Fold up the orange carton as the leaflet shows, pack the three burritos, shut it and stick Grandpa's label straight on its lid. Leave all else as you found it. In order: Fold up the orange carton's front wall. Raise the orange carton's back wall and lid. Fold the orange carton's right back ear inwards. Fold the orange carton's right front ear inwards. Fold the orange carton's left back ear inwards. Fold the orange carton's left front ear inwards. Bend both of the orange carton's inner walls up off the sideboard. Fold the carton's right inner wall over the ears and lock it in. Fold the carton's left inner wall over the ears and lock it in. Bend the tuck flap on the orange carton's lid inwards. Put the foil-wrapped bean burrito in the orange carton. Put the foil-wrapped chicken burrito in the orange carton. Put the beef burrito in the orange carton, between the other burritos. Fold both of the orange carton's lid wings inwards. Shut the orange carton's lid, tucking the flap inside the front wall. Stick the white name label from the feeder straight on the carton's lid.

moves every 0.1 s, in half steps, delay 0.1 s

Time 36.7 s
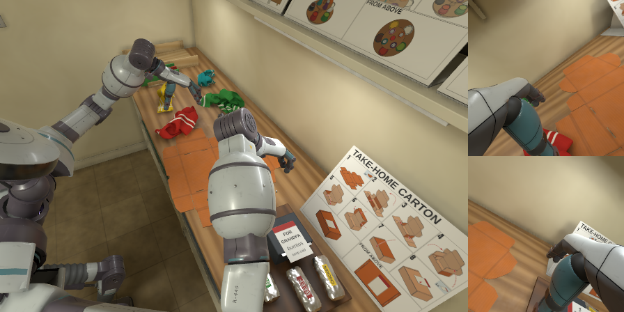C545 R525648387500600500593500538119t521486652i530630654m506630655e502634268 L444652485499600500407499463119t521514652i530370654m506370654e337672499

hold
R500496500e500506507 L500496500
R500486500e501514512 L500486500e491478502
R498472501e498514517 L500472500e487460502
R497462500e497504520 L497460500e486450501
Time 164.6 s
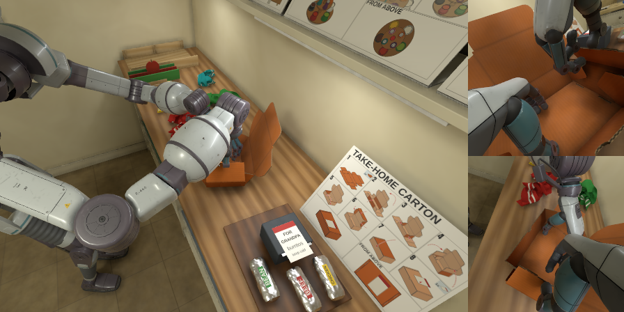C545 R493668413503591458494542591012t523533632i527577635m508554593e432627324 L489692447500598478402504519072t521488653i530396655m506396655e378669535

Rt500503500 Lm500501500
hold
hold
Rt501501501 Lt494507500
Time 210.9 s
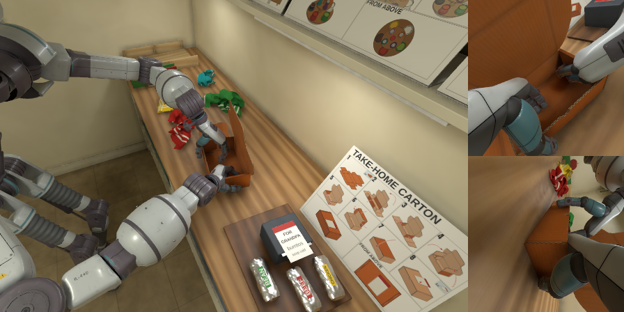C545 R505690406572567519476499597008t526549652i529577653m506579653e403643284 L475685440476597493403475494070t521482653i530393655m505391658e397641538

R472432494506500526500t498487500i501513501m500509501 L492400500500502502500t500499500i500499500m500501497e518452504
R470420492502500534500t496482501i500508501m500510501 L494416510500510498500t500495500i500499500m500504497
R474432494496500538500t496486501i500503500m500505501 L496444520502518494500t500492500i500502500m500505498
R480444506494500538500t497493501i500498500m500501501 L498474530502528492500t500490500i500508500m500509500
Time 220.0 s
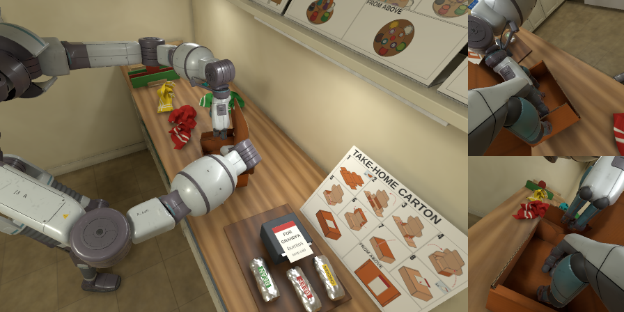C545 R494690424491599506480493598029t522534653i530583654m505583655e428635320 L483665455490591541477458588000t522451652i530432655m505431655e408617535

Lt500501500i500499500
Lm500499500
Lt500502500i500497500m500497500
Lt500507500i500494500m500493500
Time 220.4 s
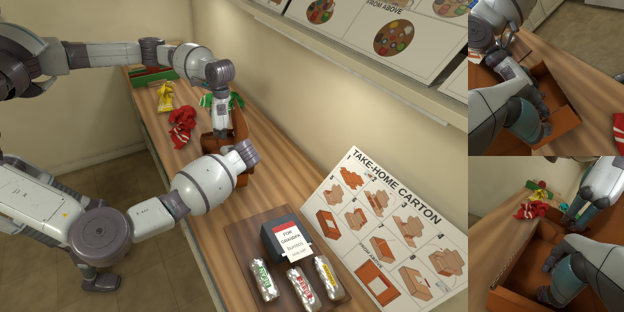C545 R493690424491599506480493598030t521533653i530583654m505583655e427635320 L483665455490591540477458588002t521453652i530430655m505430655e408617535

Lt500509500i500494500
Lt500509501
Lt500507501
Lm501500500
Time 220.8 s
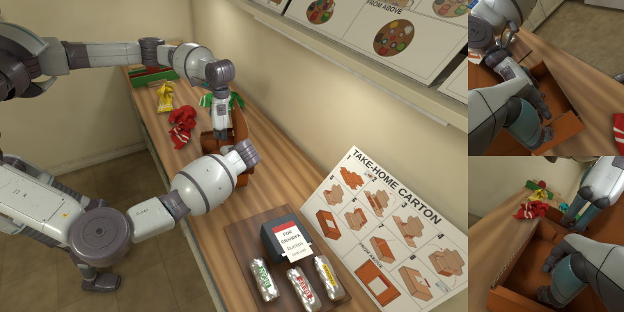C545 R493690424491599506480493598030t521533653i530583654m505583655e427635320 L483665455490591540477458588018t521463653i530424655m505424655e408617535

hold
hold
Lt500498500
hold
L506500498t501497500
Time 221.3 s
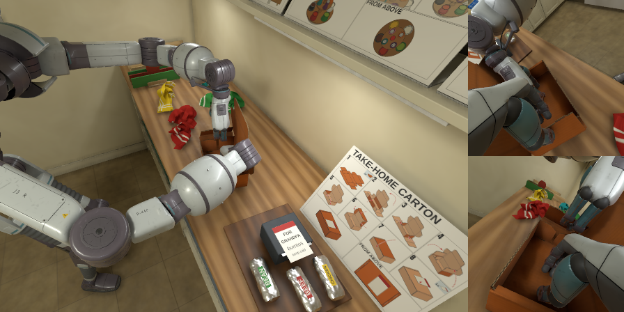C545 R493690424491599506480493598030t521533653i530583654m505583655e427635320 L483665455490591540477458588022t521466654i530424655m506424655e408617535

Rt501490501 L508478488498500500500t501497500
L510456480496500498500t501499499i500497500m500497500
L504456496488502492500t500504499i500493500m500494500
L494470524480502484500t500508500i500490500m500491500
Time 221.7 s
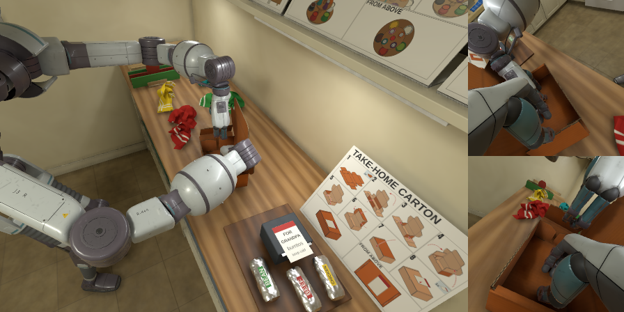C545 R493691424491599506480493598030t521533653i530583654m505583655e427635320 L483660453490592539477460589019t522463653i530424655m506423655e409616534

L486486552476502480500m500492500
Rt501489503 L482494564474504478500
L482500566472504478500e405520587
L484502564472504478500e402516583
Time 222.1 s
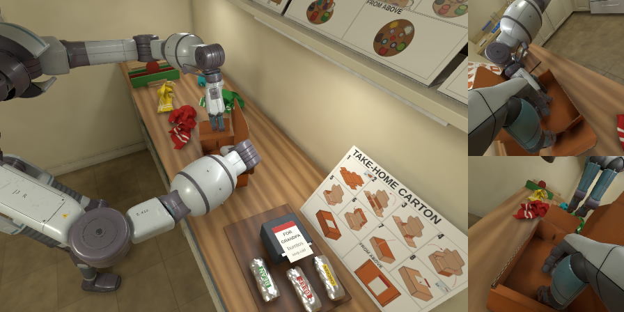C545 R493691424491599506480493598030t521533652i530583654m505583655e427635320 L481655460504597525475477594036t522470653i530414655m506414655e397618548

L490506564472504480500
L496512568470504482500
Rt502491502 L504520574468506484500
L512530578466508488500
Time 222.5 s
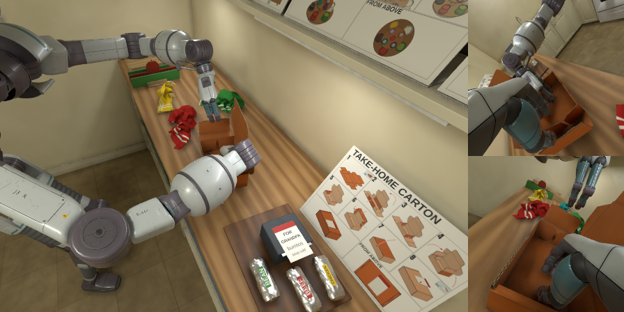C545 R493691424491599506480493598029t521533653i530583654m505583655e427635320 L478655472520598504476501597037t522471653i530414655m506413655e377622563

L518536578466508490500
L522540576466508490500
L522546566468508488500
L518556552468508488500e466546500
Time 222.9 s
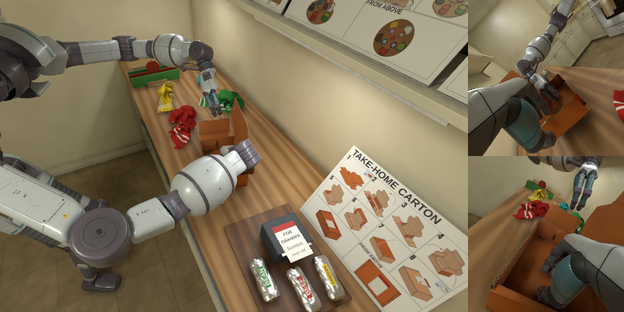C545 R493691424491599506480493598029t521533653i530583654m505583655e427635320 L480660487529594480483526595037t522471653i530414655m506413655e363629569

L512570530468508488500e474556492
L508578510470508488500e480564484
L506558500480506492500
hold
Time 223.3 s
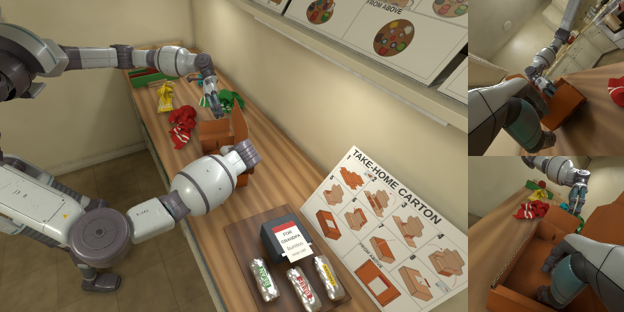C545 R493691424491599506480493598029t521533653i530583654m505583655e428635319 L481672493535583458492548587037t522471653i530414655m506413655e357640568

hold
Rt501491503 L504506498
hold
hold
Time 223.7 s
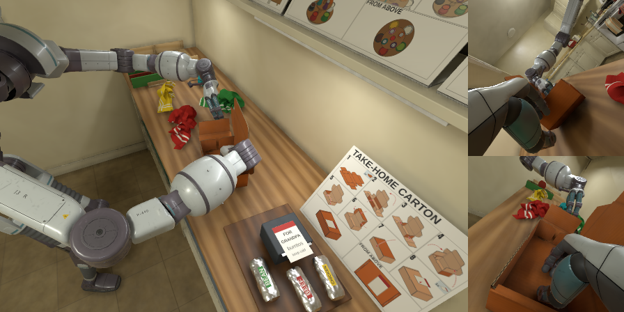C545 R493691424491599506480493598029t522533653i530583654m505583655e428635320 L481674493536581454493551586037t522471653i530414655m506413655e357643566

Rt501491502 L512510466496502494500
L518514430490504490500
Rt501491501 L521518412488506488500e522546466
L522514418488504486500e522540466
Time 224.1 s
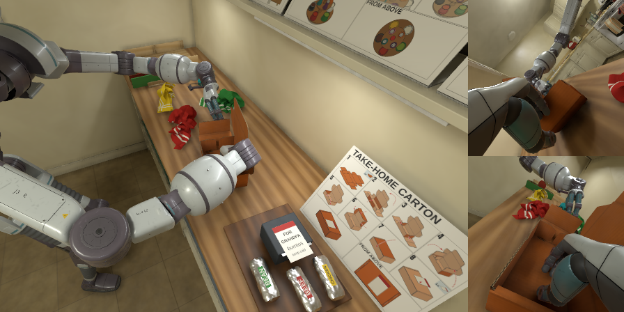C545 R493690424491599506480493598029t521533654i530583654m505583655e428635320 L483675486538578451497554584037t522471653i530414655m506413655e358647564

L520514426488504488500e520540466
Rt501490501 L520516430488504490500i500499500e520542464
L518514438494504492500
L516512448500500492500
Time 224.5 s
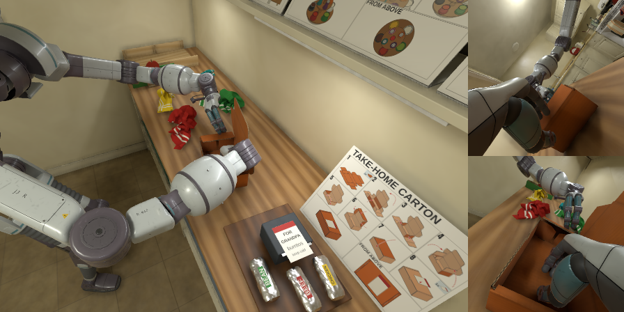C545 R493690424491599506480493598029t521533653i530583654m505583655e428635320 L486676470543570443505561579037t522471653i530414655m506413655e363655557

L512510462512494494500
L510512474524490496500
L508508482532486498500
L506510486534484500500
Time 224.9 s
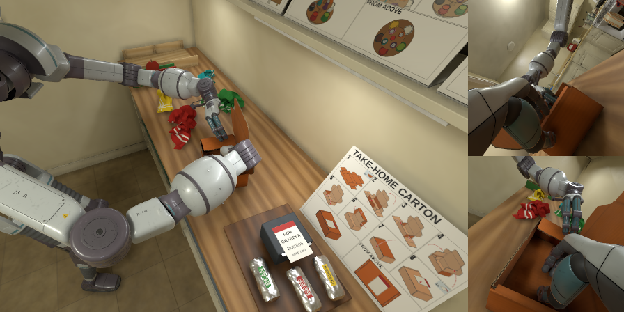C545 R493691424491599506480493598030t522533652i530583654m505583655e428635320 L488678461548572450505555584038t522471653i530413655m506413655e366655555

Rt501491503 L506510488536482498500e516430530
L506512490536482496500i500501500e518432524
L506514490534480494500t500499500e518444516
L506516490534480492500
